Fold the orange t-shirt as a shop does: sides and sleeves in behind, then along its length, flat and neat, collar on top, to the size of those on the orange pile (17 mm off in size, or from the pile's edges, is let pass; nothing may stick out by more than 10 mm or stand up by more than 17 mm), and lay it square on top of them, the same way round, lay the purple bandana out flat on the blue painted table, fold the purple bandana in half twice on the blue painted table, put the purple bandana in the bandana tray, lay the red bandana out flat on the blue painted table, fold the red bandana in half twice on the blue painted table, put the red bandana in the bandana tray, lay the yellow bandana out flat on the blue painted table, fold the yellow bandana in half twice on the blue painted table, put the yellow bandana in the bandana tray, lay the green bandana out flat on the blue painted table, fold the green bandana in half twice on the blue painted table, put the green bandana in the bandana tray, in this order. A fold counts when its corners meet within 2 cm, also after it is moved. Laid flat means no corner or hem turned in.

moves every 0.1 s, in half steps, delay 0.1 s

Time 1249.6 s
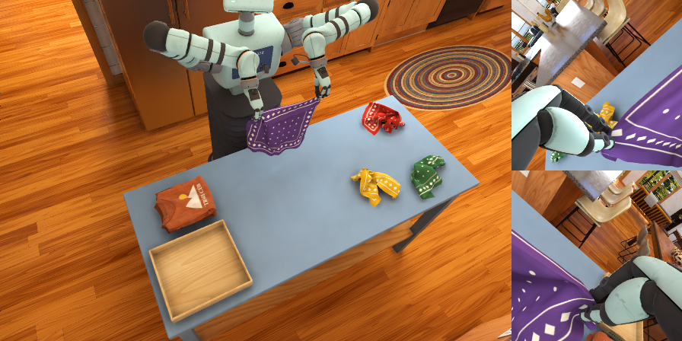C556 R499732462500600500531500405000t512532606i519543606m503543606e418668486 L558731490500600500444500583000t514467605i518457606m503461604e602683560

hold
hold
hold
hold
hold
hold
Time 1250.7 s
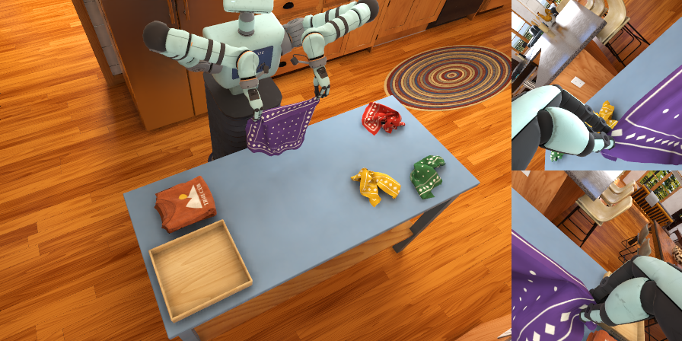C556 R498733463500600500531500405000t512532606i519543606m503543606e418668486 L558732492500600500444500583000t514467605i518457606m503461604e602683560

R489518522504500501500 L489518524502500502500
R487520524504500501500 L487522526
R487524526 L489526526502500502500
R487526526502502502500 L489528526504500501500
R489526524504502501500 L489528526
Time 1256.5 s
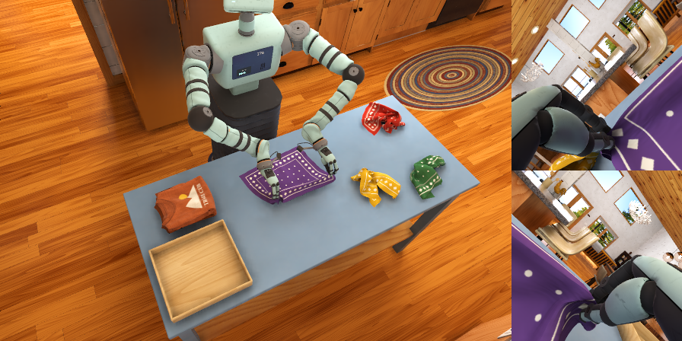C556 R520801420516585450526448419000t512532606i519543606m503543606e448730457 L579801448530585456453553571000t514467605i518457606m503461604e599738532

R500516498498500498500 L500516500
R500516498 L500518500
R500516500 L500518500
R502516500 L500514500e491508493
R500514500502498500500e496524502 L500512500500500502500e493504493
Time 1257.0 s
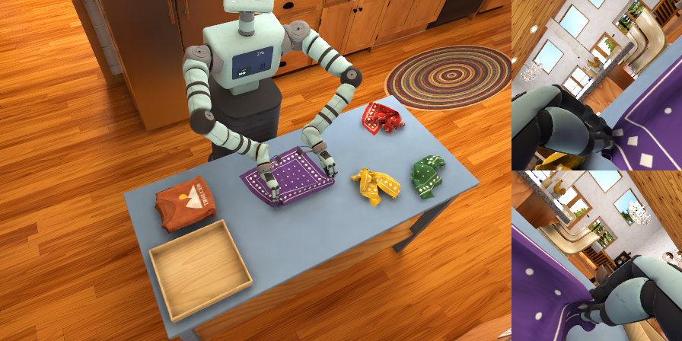C556 R520807419516585449526447419000t512532606i519543606m503543606e449734458 L580806448530585456453553571000t514467605i518457606m503461604e598742531

R500512500e492524501 L500512500e493506495
R500510498502500502500 L500510500502500502500
R500510498504500501500 L500510500504500503500
R500508498506500501500 L500510500507500505500
R500508500508500501500 L502508498507500505500
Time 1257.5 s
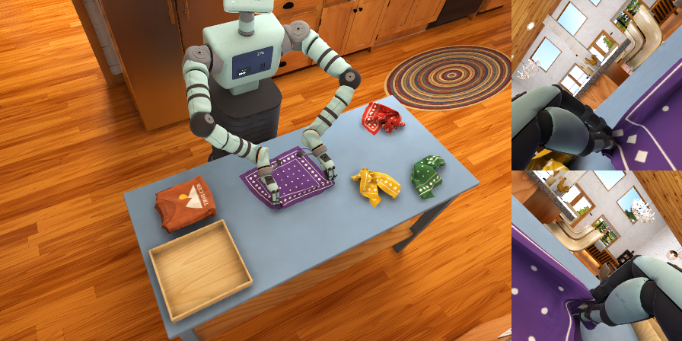C556 R520811418516586452527449418000t512532606i519543606m503543606e449738458 L580811447528586458452551572000t514467605i518457606m503461604e597743530

R502506500508500503500 L502506498507500505500
R502504498510500503500 L500504498509500505500
R500502498513500504500 L502502498511500507500
R500502496517500506500 L502502498515500510500
R501504496523500507500 L502504498520500514500
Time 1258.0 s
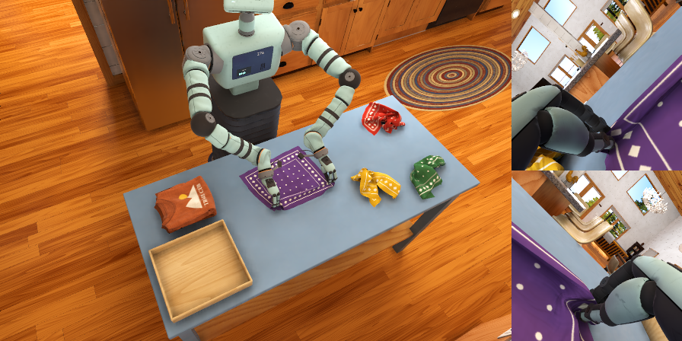C556 R521813417513591460528458414000t512532606i519543606m503543606e450737458 L580813446523591465449542575000t514467605i518457606m503461604e596742529

R501502496527500509500 L503502496524500515500
R501500494530500510500e518474502 L503502494526500517500e490474483
R501500494530500510500 L503502496526500517500
R503500496527500509500 L503500496524498515500
R501500496525500507500 L503500496520498514500
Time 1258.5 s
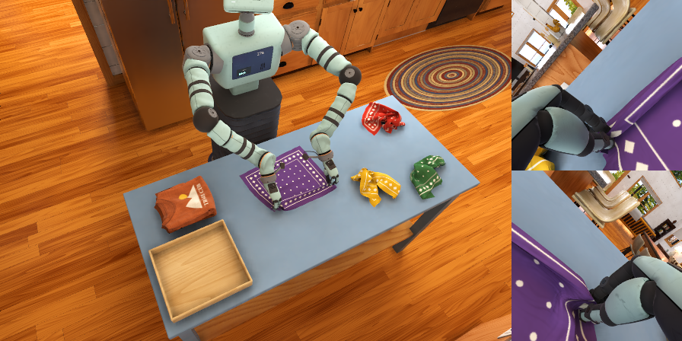C556 R521815416506598481530481407000t512532606i519543606m503543606e453731458 L581815445511598484445519582000t514467605i518457606m503461604e594736527

R500500496519500506500 L502500498516500512500
R500500498511500505500 L500498498511500509500
R500500500504500501500 L500498500
R498500502502500500500
R498500502
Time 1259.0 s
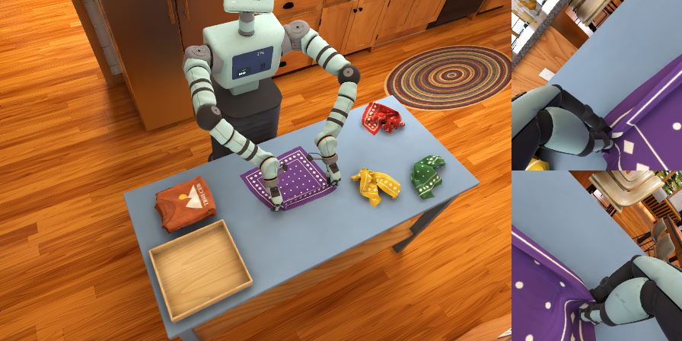C556 R521815415500600499531499405000t512532606i519543606m503543606e455730458 L581816445500600500444500583000t514466605i518457606m503461604e593734525

L500498502
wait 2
R498502502 L500500502
hold
Lt502475489i497517493m501506497
R498500500t503520492i498489495m501496497 L500498500500502500500t501482492i498511495m501501498
R498500496498500502500t502506497i499502500m500503499 L502498498500504498500t500496497i499500498m500494500
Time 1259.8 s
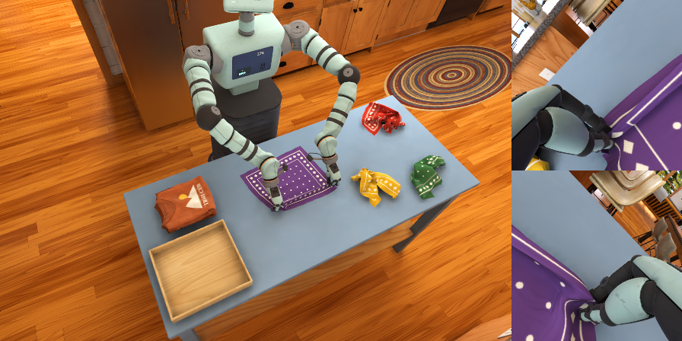C556 R522815415501600500531499405000t512532606i519543606m503543606e455730459 L581816445500600499444500583000t514466605i519457606m503461604e593735525

R497500494t501496499i499508500m500509500 Lt499505499i499493500m500489501
R497500494t501501499i498501499m500501500 L502498500t499508499i500489500m501488501
R497498494t501495500i498505499m500505501 L502496498t500509500i499492499m502490500
R498496496t500497500i499502500 L502496498500502500500i500497499m501496500
R498496496t500491500i500508500m500511500 Lt500507500i500499499m500498500
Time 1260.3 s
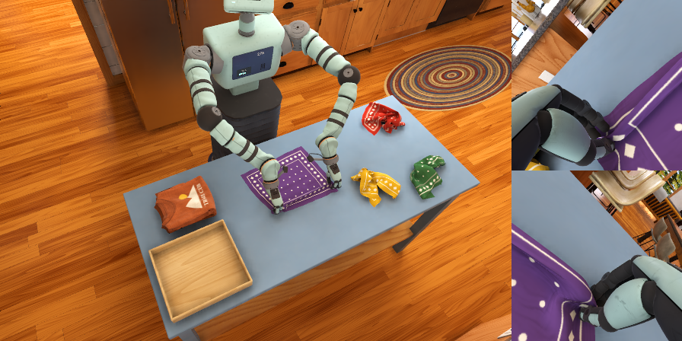C556 R521816414500600499531499405002t513532605i518547605m503546605e456730459 L582816444501600500445501584011t513471604i518448606m503449605e592735525

R498496496t500498500i500502500m500506500 L500496500t500507500i500498500m500498500
R498498496t500494500i500506500m500509500 L502498498t500506500
R497498494t500498500i500502500m500501500 L502500498i500497501m500497501
R499496494t500492500i500507500m500505500 L500500498t500500501
R500496496t500498500i500502500m500501500 L500500498500502500500t500501500i500497500m500496500
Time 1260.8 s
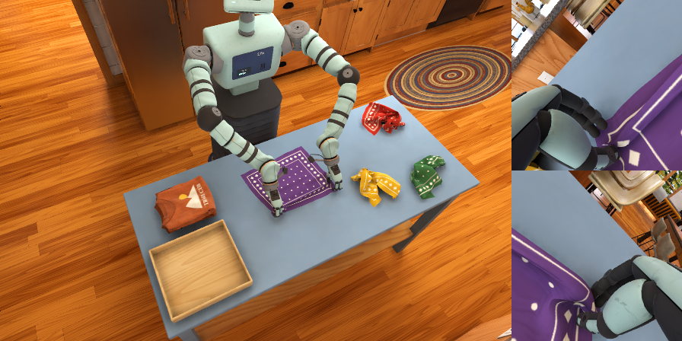C556 R521816412500600499531499405018t513525605i517554605m503556605e456731459 L583816443501600500446501584022t513480604i518445605m504445605e592735524

R498496496t500493500i500507500m500506500 L502500500t500501501
R497496494t500498500i500502500m500501500 L502500500i500497500
R497498494t500493500i500507500m500506500 L502500498t499502500i500497500m500497500
R500498496t500498500i500501500m500501500 L502500498t499502500i500496500m500497500
R500498496t500493500i500506500m500506500 Lt499503499m500497500
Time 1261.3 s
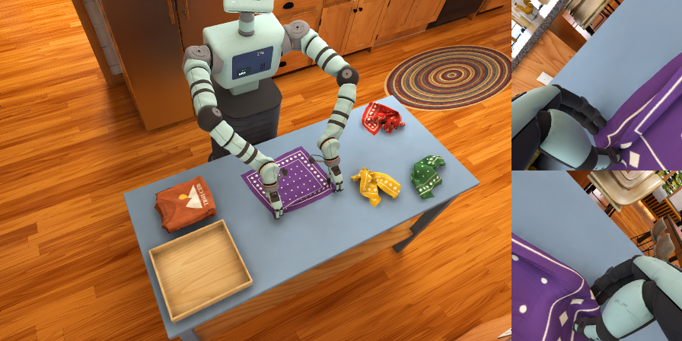C556 R521816410500600499531499405029t513519605i518560605m503560605e456732459 L583816442501600500447500585028t513482605i518441605m504441605e591736524

R500498496t500498500i500501500m500501500 L502500500i500497500
R500496496t500493500i500507500m500507500 L502500498t499503500i500497500m500497500
R498496496t500499500i500501500m500501500 L502498498t500503500i500497500m500497500
R498496496t500494500i500506500m500506500 L502500500t500503500i500497500m500496500
R500496496t500498500i500501500m500501500 L502500500t500503500i500497500m500497500
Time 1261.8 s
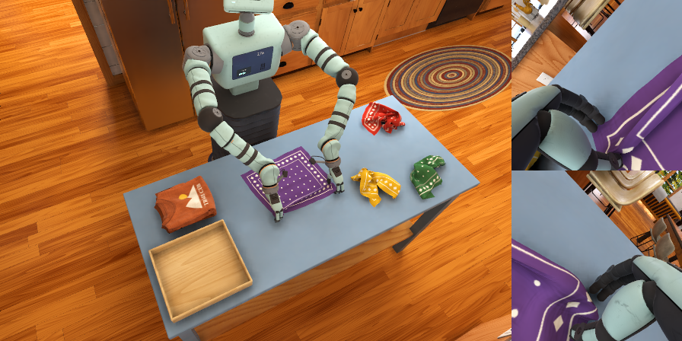C556 R521816408500600499531499405042t512512605i518566605m503567605e456732459 L584816441501600500447500585037t512487604i518437605m504437605e591736523

R500498496t500493500i500507500m500507500 L502498500t500504500i500497500m500497500
R497498494t500498500i500502500m500502500 L502498498t500504500i500497500m500497500
R498496496t500493500i500507500m500507500 L502498498t500504500i500497500m500497500
R500496496t500497500i500502500m500502500 L502500500498502500500t500504500i500497500m500497500
R500496496t500493500i500507500m500507500 L502500500t500504500i500497500m500497500
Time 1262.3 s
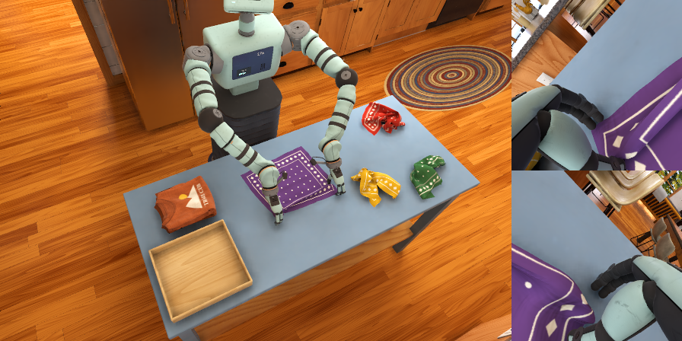C556 R521816406500600499531499405052t512507605i518571606m503572605e457733459 L584816440501600500447500585047t513492604i518432605m504432605e590737523

R498496496t500497500i500503500m500503500 L502500500i500497500m500497500
R497496494t500494500i500507500m500507500 L502498500t500504500i500497500m500497500
R497496494 L502498500
L500500500m500498500
hold
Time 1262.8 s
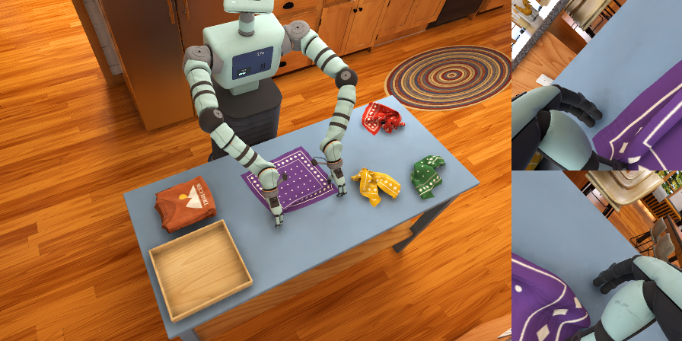C556 R520816404500600499531499405068t512499605i518580606m503580605e457734459 L585816439500600499447501585055t513496604i518428605m504428605e590737523

R499498504 Lt499500500
R498500502 Lt499499500
R500500502
Lt499499500
Lt499498500
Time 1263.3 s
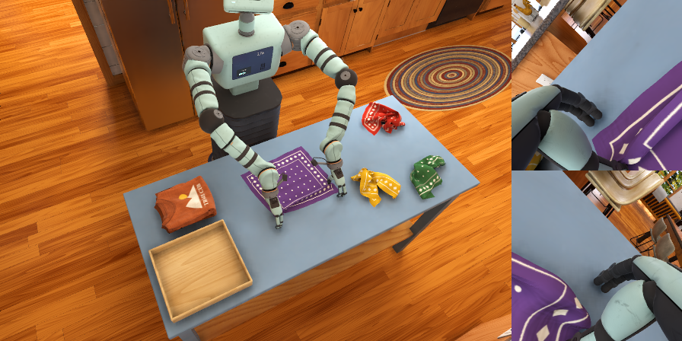C556 R520816404500600499531499405070t512498605i518581606m503581605e457734459 L585816439500600499447501585056t513496604i518428605m504427605e590737523

hold
R498496502t501501500i500498500m500497500 Lt500496500i500501500m500501500
R498488502t501507500i500493500m500492500 L498494502t500494500i500503500
R498480502t500510500i500489500m500488500 L498484502t500497500i500501500
R499470504t500510500i500490500m500488500 L500474502
R499462504t500509500i500491500m500495500 L500468502
R499466504t500502500i500496500m500495500 L499468504
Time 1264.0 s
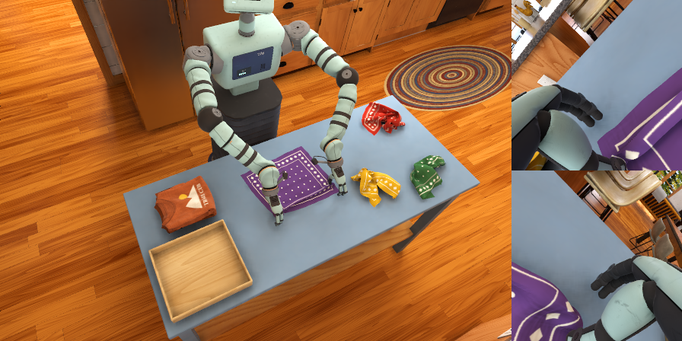C556 R521812404500600499531499405049t513508605i518570606m503569605e456732459 L585813438500600499447501585051t513492604i518429605m504428605e591736523

R499472504500498500500t500502500i500496500 L497476504
R501482508504494501500t500503500 L497486506500498500500
R503490512508492503500t500504499i500496499 L495492511
R506494517513488504500t500500499i500500499 L494494515500496500500
R509496525515482506500t500501500 L490494519500496500500
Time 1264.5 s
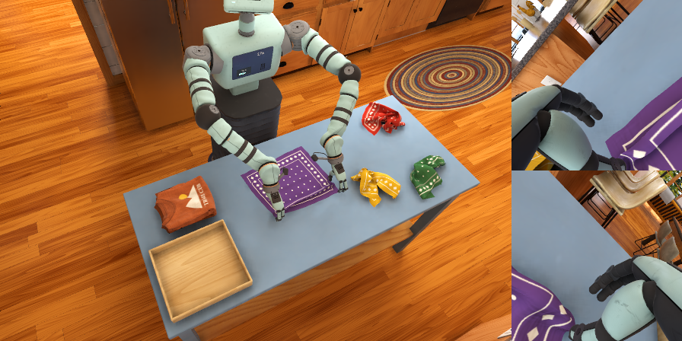C556 R521807406498600503536504407040t513513605i518564605m503566605e455728458 L584809440501600499446501584051t513492604i518429605m504428605e593732524

R510496529517480506500i500502500 L489494524502496500500
R507496527517480506500 L489494524502496500500
R505496522515484506500 L490496517500496500500
R504496518511490505500 L494498513
R501500512 L497502508
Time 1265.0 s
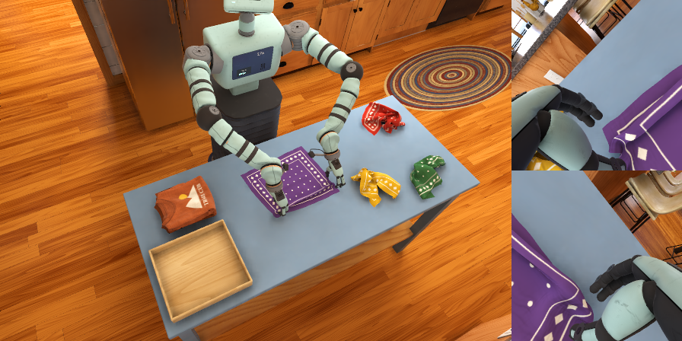C556 R523807412490598517550519415040t513513605i518566605m503566605e455730459 L582809445501600499443501582051t513493604i518429605m504428605e595730526

R497504508 L499504504
R497510506 L498508502
R497514504 L498512502
R497516504 L498516502
R497518504 L498518502
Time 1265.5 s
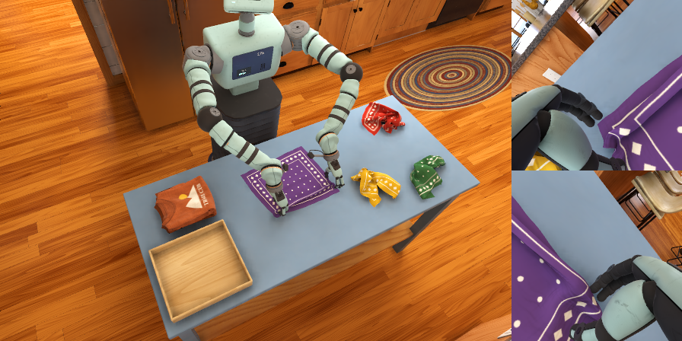C556 R523810414490598518550521416040t513513605i518566605m503566605e456732459 L582812445500600500443501582051t513493604i518429605m504428605e594732526

R499518504 L498516502e489510491
R499516504 L500514502500498500500
R499510504 L498510502
R499506504 L498506502
hold
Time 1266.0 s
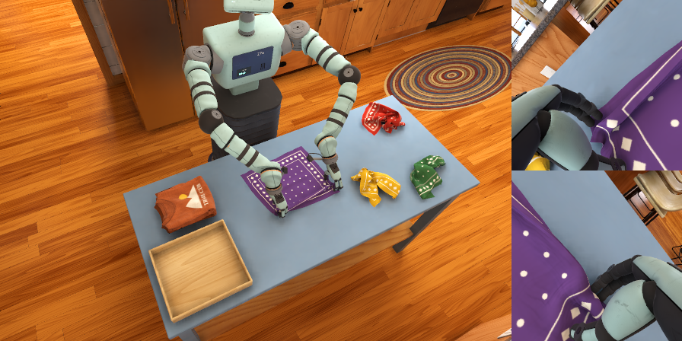C556 R523815414490598518550521416040t513513605i518566605m503566605e457735459 L582816445500600500442500582051t513493604i518429605m504428605e593735525

hold
Ri500500501
hold
L500498502
L500500502
Lm500500501
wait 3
R496502502
Ri501500500
L500502504
hold
hold
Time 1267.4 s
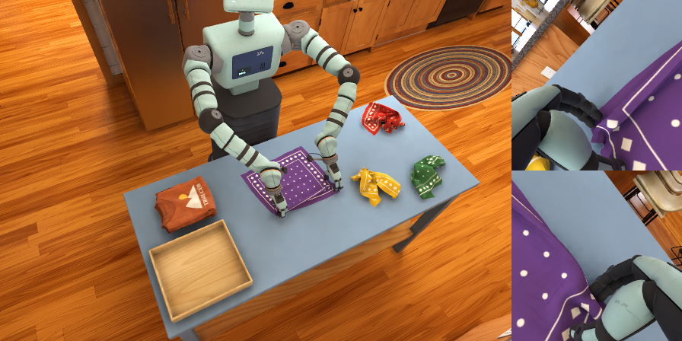C556 R523815414490598517551520416040t513513605i518565606m503565605e457735459 L582816445501600499443501582051t513493604i518429605m504429605e593735525

hold
R499502504i499501500 Lm499499500
Ri499501499
hold
L498502502t500500501m499499501
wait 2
Ri500500501
Rm501501500 Lm500499500
L502504502500498500500t500503500i500498500m500497500
L504504501500494500500
L504504500t500505499i500496500m501494500
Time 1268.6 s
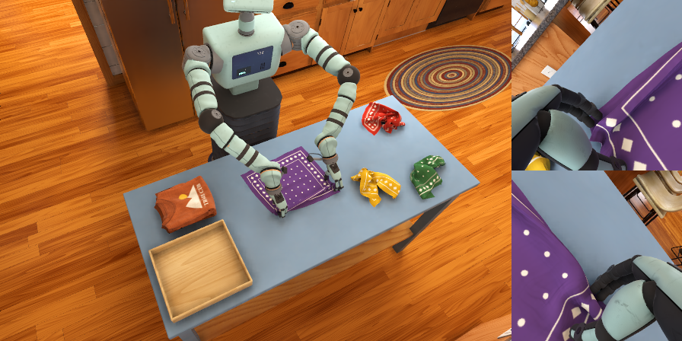C556 R523815414490598517551520416040t513513605i518566605m504566605e457736459 L582816445500600500442501581053t513493605i518428605m503428605e593735525

Rm499500500 Lt500505499m501494500
L502502498t500507499i500495500m501492500
L502502498t500506500m500493500
L502502498500502502500t500507500i500495500m500492500
L502502498m500493500
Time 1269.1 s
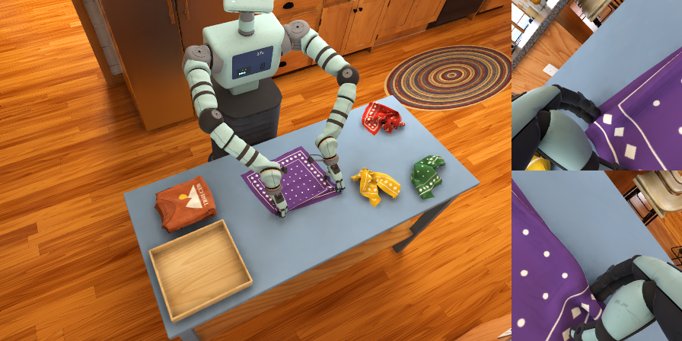C556 R523815414490598517551520416040t513513605i518565605m503566605e457736459 L583817444501600499441501580067t513501604i518423605m504421605e592736524

L502502498t500505500i500496500m500492500
L502502498502502500500
L502502498t500505499i500496500m500493500
L500502498i500497500m500495500
L500502498t500504499i500496500m500494500
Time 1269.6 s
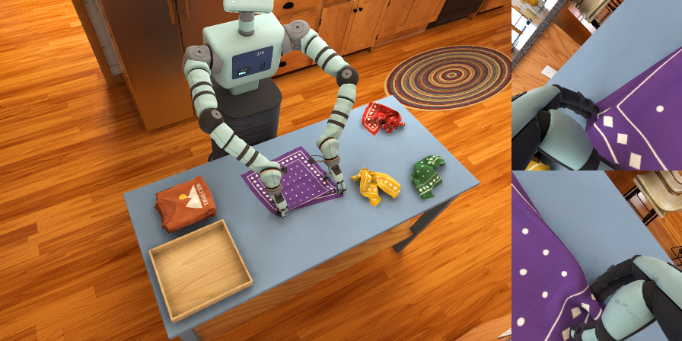C556 R523815414490598517551520416040t513513605i518565605m503566605e457736459 L584817443501600500442501581081t513508604i518417605m504412605e591736524

L502502498500502502500i500496499
Ri501501501 L502502498i500495498m499495500
L502504498t500499500i500496498m499497500
L502504500i500497499m499499500
Ri500501500 Li500500501m500501501
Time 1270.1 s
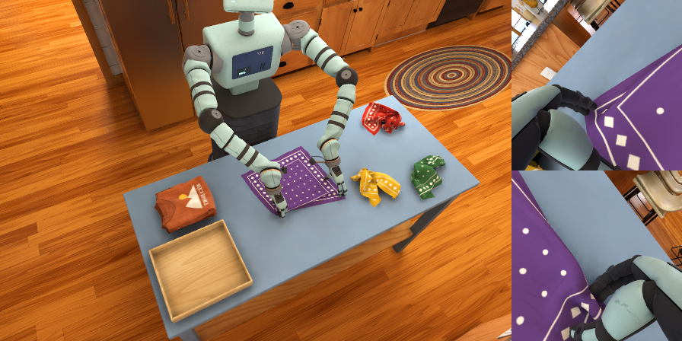C556 R523815414490598517551520416040t513513605i518565606m503566605e457735459 L584817442500600499443501582081t513511603i518410603m503406604e591737524

L500502502m500502501
Lm500503501
L500504502m499504501
hold
Lm499504502
Lm499505502
Ri500501500 Lm500506502
R498502500
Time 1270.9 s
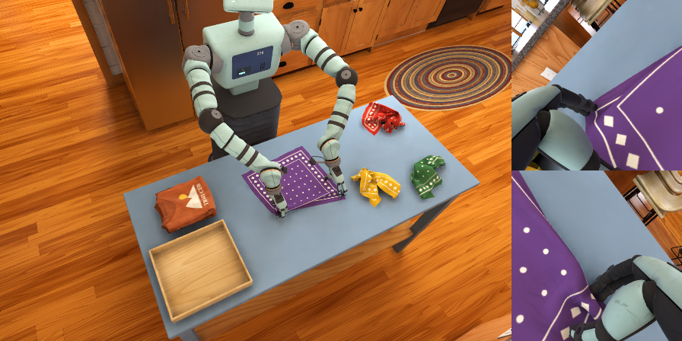C556 R523815414490598517551520416040t513513605i518565606m503566605e457736459 L584817442501600499443501582081t512510603i518412605m503408605e591737524

R497502494500500502500 Lm500507501
R497502490498500502500
R497502490498502500500 Lm499508501
R497502490i499503500
R497504490498502500500
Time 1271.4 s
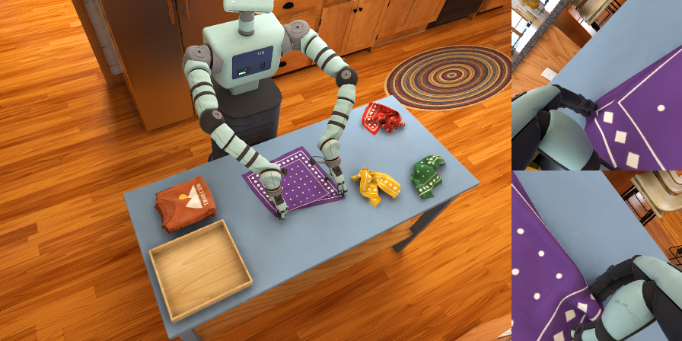C556 R523815412490598516550519415039t513513605i518564605m503566605e458736460 L585817441501600499443501582081t513510603i518412605m503410605e591737524

R497504490498502500500i499504500m501500500 Lm500507501
R497502490498502500500 Lt501500500
R497502490498502498500
R497504490i500505501m500501501
R497504490500504500500 Lt500499500
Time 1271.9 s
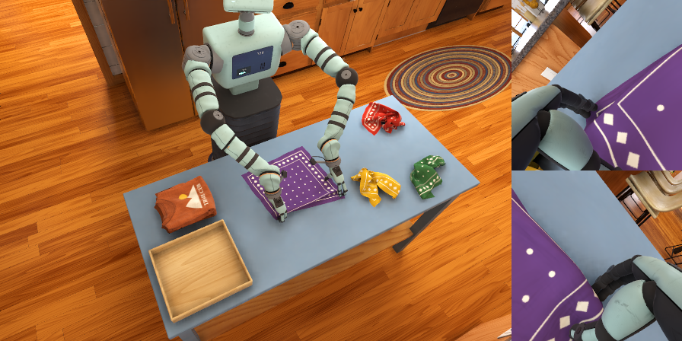C556 R523815408492599514549516414039t513513605i517564605m504565605e458738460 L585817442501600499443501582081t513510603i518412605m503411605e591737524

R497504490500504500500 Lm500505502
R497504488498502500500m500502501 Lt500498500
R497504488498502500500i500505500 Lt500499500
R497506490 Lt500501501
R497506490500502500500m499502500
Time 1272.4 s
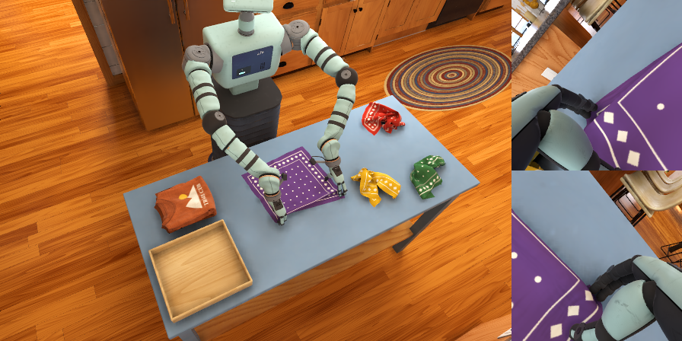C556 R522815405493599513547515413040t513513605i517566605m504565605e460739461 L585817442501600499443501582081t513508603i518412605m503412605e591737524

R497506490498502500500m499503500
R497506488498502500500 Lm500504501
R497504488500502500500i501505501m500501500
R497504490500504500500
R497504490m500499500
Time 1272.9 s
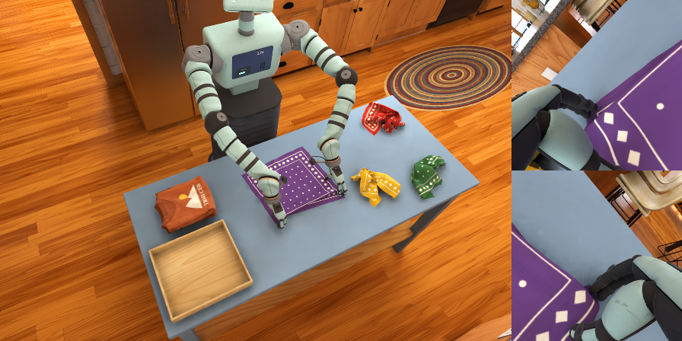C556 R522815402494599512546513412040t513513605i518565605m503567605e461742462 L585817442501600499443502582081t513510603i518412605m503412605e591737524

R497504490498502500500
R497506490498502500500 Lm500503501
R497504490
R497504494500502500500i499506500
hold
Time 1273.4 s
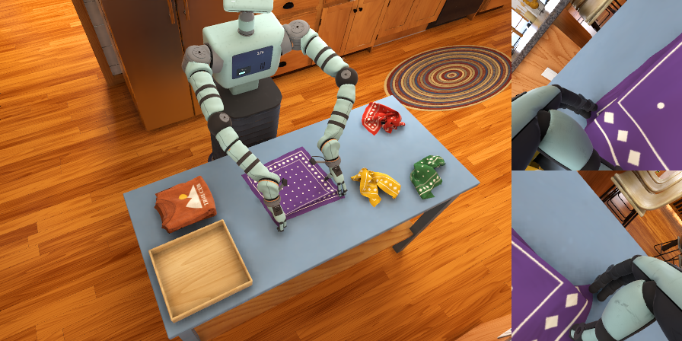C556 R522815398495599510544511411040t513513605i518566605m503566605e464744463 L585817442501600499443502582081t513510603i518412605m503412605e591737524

hold
R496504502
Lm500502501
Ri500504501
Ri500503501
R498494502500500500500t500499500i500505501m500501500
R496490502500500502500i500505500
R496480502i500502500 Lm501502500
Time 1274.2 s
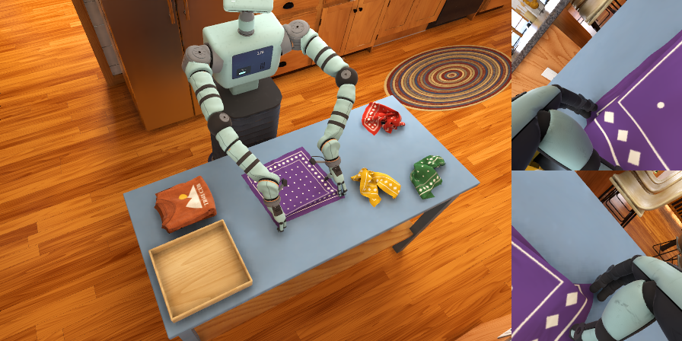C556 R522815398496599509544510411042t513513605i518569606m503566605e464743463 L584817442501600499443501582081t513510603i518412605m503412606e591737524

R497466504i500497499
R499462508 Lm501500500
R497468506 Lt499500500m501500501
R499480508i500498500
R506490513i500499500
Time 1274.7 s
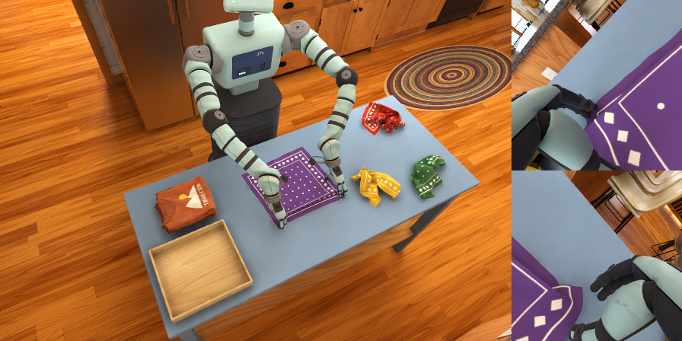C556 R522808399495599509544511411043t513512605i518568605m503567605e460737460 L585817442501600499442501582081t513510603i518412605m503412605e591737524

R513496521498498498500 Lm501500501
R520498528496496497500
R524498531494496497500
R529498535494496497500
R531500536494494497500
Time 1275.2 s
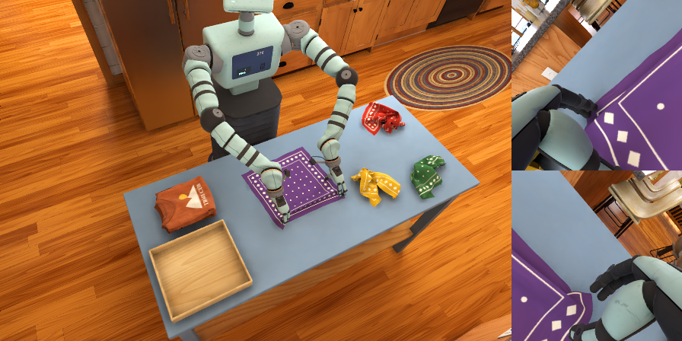C556 R526807404496600506546507412042t513512605i518567605m503567605e459734460 L585817442501600499442501582081t513510603i518412605m504412605e591737524

R529500535494494497500e512490502
R524500527496496497500e513492504
R517500520496498499500 Lm501499501
R510502513498498498500
R503506506
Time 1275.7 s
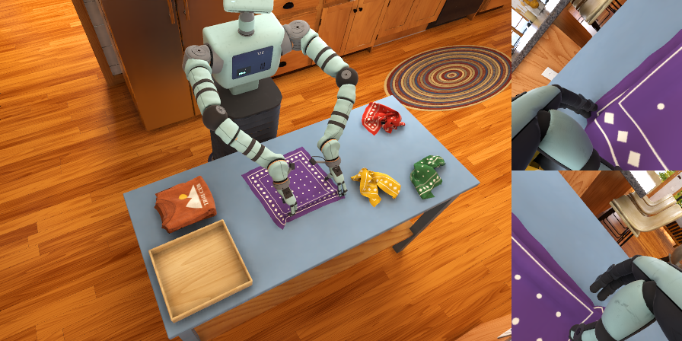C556 R533808412499600500550501413042t513512605i518567605m503567605e461731460 L585817442501600499442501582081t512510603i518412605m504412605e591737524

R498510500
R498514500
R498518502 Lm500501500
R498520502 Lm500501500
R500520502
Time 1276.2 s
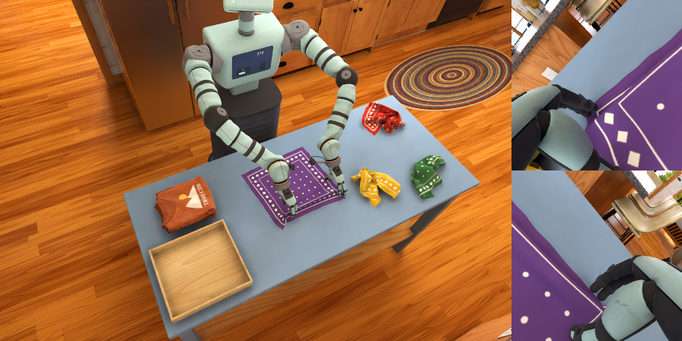C556 R533812412499600500550501414042t513512605i518567605m503567605e461734461 L585817442501600499442502582081t512510603i518412605m504411606e591737524

R500518502
R498514502
R498510502 Lt501500500
hold
R498504502 Lm500501501
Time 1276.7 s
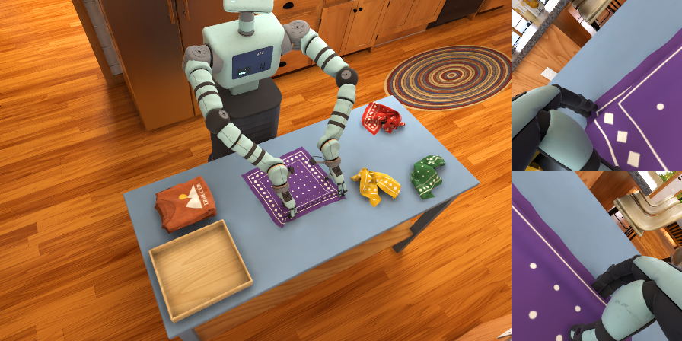C556 R533816412499600500550500414042t513512605i518567605m503567605e463738462 L585817442501600499442501582081t512510603i518412605m504411605e591737524

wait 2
Rm501501500
Rt500499499 Lm499502501
R498502502
hold
Rm500501501
R500504502t500500501i500501501 Lt500499499m500502501
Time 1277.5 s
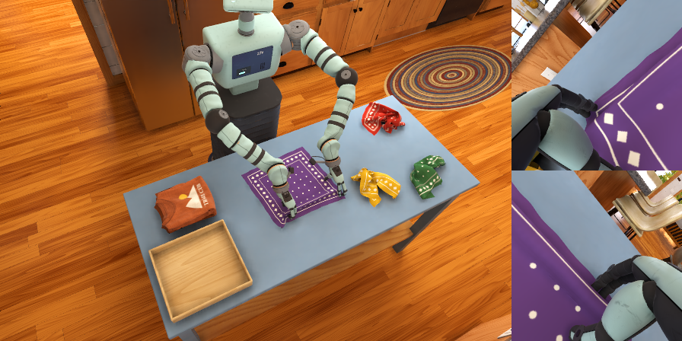C556 R533816412500600500550500414043t513511604i518567605m504567605e463738462 L584817442501600499443501582081t513510603i518412605m503410605e591737524

hold
R498502502 Lt500499499m500503501
Rm499501500 Lt500501501
Rm499501500
hold
